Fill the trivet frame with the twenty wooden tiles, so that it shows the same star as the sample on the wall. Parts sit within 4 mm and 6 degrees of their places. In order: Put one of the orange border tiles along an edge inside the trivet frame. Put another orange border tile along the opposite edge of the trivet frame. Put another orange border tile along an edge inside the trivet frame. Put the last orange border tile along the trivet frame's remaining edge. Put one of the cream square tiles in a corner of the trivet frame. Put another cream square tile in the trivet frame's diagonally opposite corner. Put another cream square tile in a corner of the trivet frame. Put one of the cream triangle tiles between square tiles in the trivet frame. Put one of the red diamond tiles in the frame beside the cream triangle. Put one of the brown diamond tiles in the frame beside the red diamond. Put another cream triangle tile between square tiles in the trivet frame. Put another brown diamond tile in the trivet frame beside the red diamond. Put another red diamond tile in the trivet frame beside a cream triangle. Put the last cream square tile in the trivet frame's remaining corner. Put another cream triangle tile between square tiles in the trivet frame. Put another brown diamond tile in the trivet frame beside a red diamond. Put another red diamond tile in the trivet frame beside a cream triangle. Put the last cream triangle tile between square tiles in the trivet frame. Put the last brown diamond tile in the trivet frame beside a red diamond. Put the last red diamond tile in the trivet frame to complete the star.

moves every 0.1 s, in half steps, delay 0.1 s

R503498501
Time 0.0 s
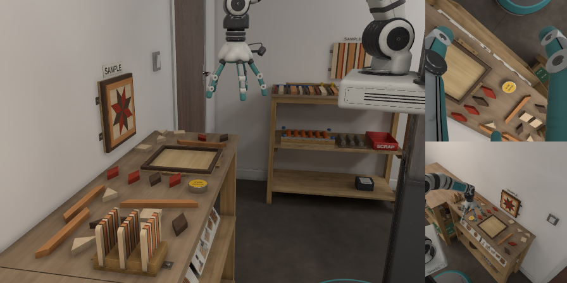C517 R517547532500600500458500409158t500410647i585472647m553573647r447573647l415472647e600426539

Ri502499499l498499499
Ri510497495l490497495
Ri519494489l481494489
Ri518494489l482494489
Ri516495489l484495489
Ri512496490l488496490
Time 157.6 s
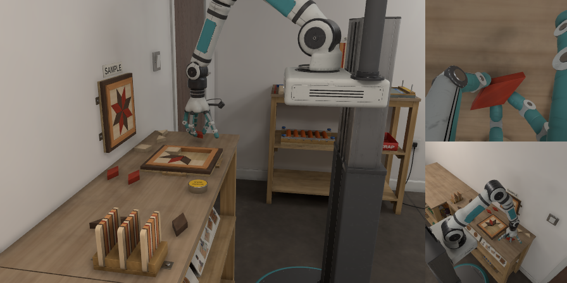C517 R483604614501600501414501449033t500475646i601467639m514519646r486520646l400467640e526451591

R468478408502472498500
R466482408502470500500i498501501
R466488406502470500500i499500501
R466496406502472498500i499500501
R466502406502474498500
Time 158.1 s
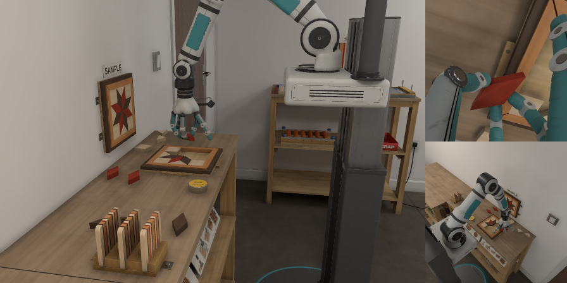C517 R473600589502600505430505429033t500475646i597468642m514519646r486520646l402468641e522449575

R468508412500476500500i501500499m498496499
R473508422500480500500
R478508437500484500500
R483506453500490502500i499500500m497496498r502496498
R490504471500494502500
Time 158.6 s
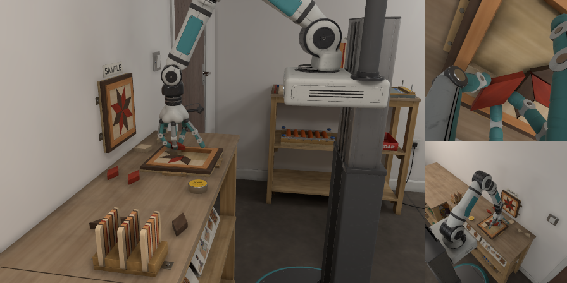C517 R465602569501600506443506418033t500475646i598468641m514519647r486520646l402468641e518453563

Ri497501501
R502498500498500500500i497501502
hold
hold
R504506500506502498500
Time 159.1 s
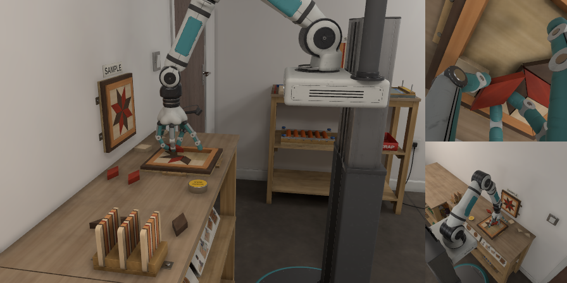C517 R465603567501600506444505417033t500475646i594469643m514519647r485520646l402468641e518453562

R504512498510504497500
R504514498
R502510500
R504504500
R506500498
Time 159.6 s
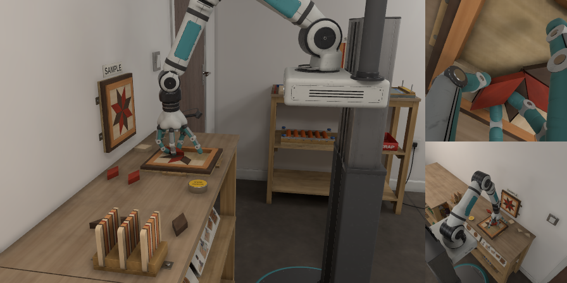C517 R465606567503599510443510419033t500475646i594469643m514519647r485520646l402468641e516455560

R504500500494500502500
R502500504488500503500
R500500506484500503500
R498500506484500503500
R500500506
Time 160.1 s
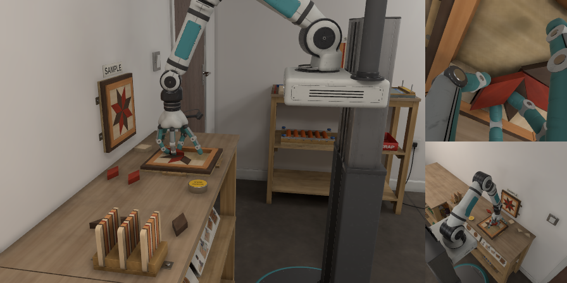C517 R465606567501600501443502418033t500475646i594469643m514519647r485520646l402468641e516455563

hold
hold
hold
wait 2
R504498504
hold
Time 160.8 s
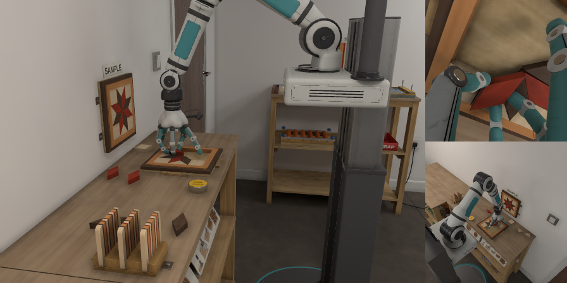C517 R465606567500600499443500418033t500475646i594469643m514519647r485520646l402468641e516455565

Rt500506498i500500499m498496498r501496499
hold
hold
Rt500503498i501500500m499498499r501498499l498499499
Rt500500499i500500501m500500501r501500500l499500500
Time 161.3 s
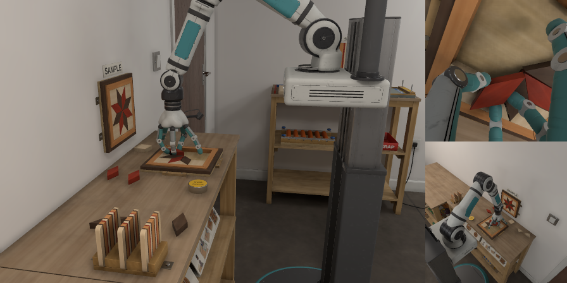C517 R465606567500600499443500418033t500475647i593470643m514519646r485520647l402468641e516455565

Rt500499500m500501500r500501500
Rt500499500m501501500
Rt500499500r499501500
Rt500499500i501500499m501502500r499501500l498499499
Rt500497500m502503500r497503500
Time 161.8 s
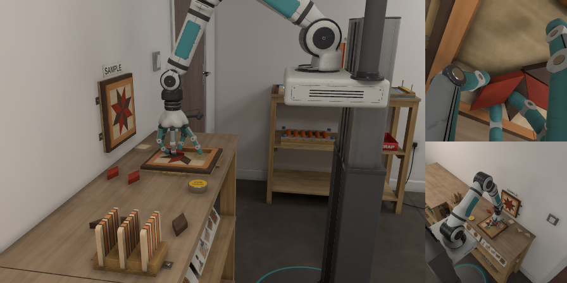C517 R465606567500600499443500418037t500473647i593470644m515520647r484521647l403469642e516455565

Rt500498500r498503500
hold
hold
R502492502
R502484502
R502474502i508497495m501501500l494498496
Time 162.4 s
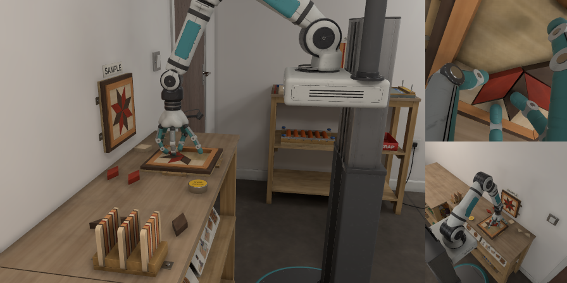C517 R465606567500600499443500418042t500471647i594469643m517523647r483523647l401468641e516455565

R502466502i512496492l491497493
R502470502i513496491l489497491
Ri511496491l493498494
R502496500i508497494l494498495
hold
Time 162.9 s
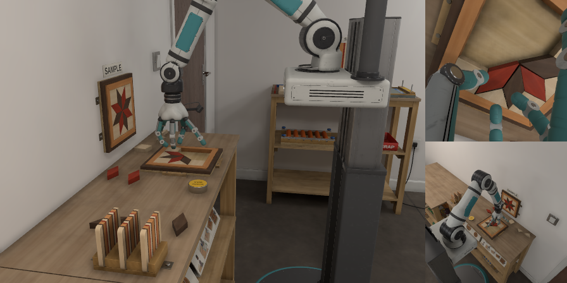C517 R465600567500600499443500418043t500471647i608465633m518524647r482524647l391465633e520451564

R502498502i503499498l497499497
R494498506496492496500
R481496511487480491500
R467496516481468483500
R457498519476454476500i501500499
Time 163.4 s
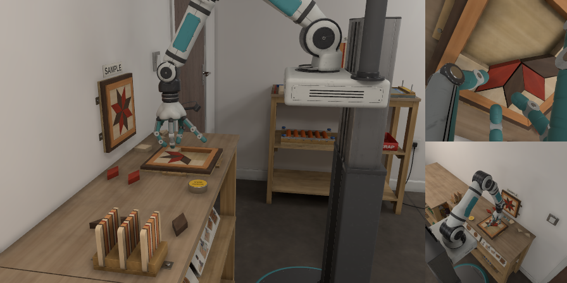C517 R462600568506600494451497413043t500471647i612464630m518524647r483524647l388464629e516455568

R457500517478454473500
R463502515482462477500
R477502512491476485500i502499498
hold
R502498502500498498500
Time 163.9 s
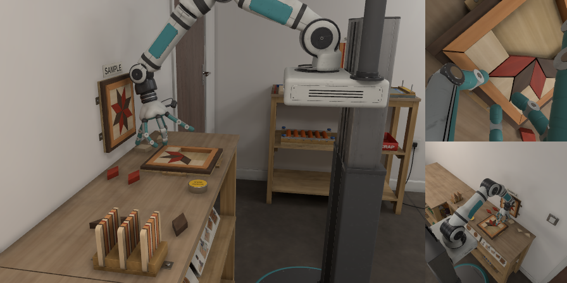C517 R453600572528595485480490403043t500471647i611464631m518524647r483524647l387464629e508469571

Ri501500499
hold
R504506502
R506518502i502500498
R506524502
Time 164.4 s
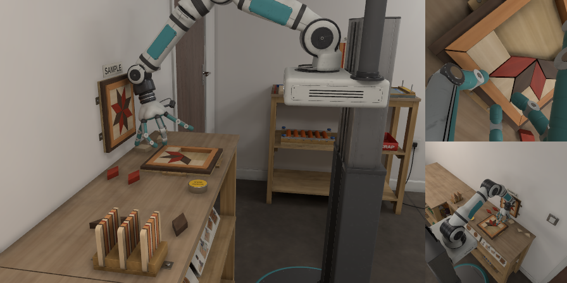C517 R453601572529594485481490402043t500471647i611464631m518524647r483524647l387464629e507471571

R504518502498500502500
R504510506i503499497
R509502513
R512500523
R514498531i502499498
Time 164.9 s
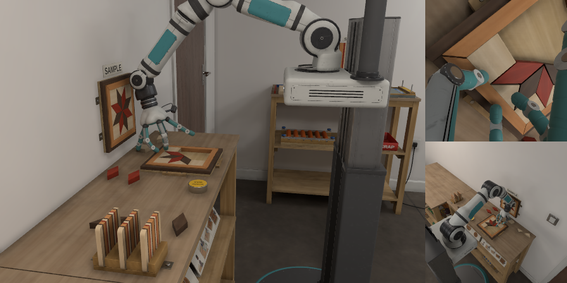C517 R455605573529595484481489402043t500471647i612464630m518524647r483524647l387464629e507472573

R516498535
R517496539
R519498539i500500499
R519498541
R519498537
